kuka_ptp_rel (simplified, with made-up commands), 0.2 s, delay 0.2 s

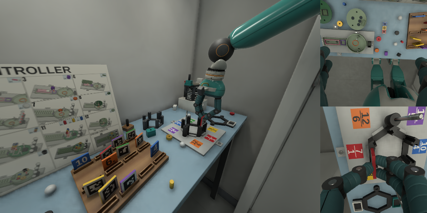R joints 75 105 -91 117 91 -56 29, 347 -461 98, 7 -1 -100, 100 -1 7, 0, tips 0 -7 145, 12 8 146, -12 8 146. L joints 121 64 -89 107 -64 86 -24, 415 143 322, 0 0 -100, 0 -100 0, 126, tips 0 75 145, 12 -74 147, -12 -74 147. Torso joints 476. Base. Head -42 21. Camera 177 -62 288, 69 -63 -36, -67 -74 0

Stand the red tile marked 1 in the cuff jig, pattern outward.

R: PTP_REL {A1 -0.52, A2 -0.44, A3 -0.26, A4 -0.19, A5 -0.53, A6 0.70, A7 0.30}
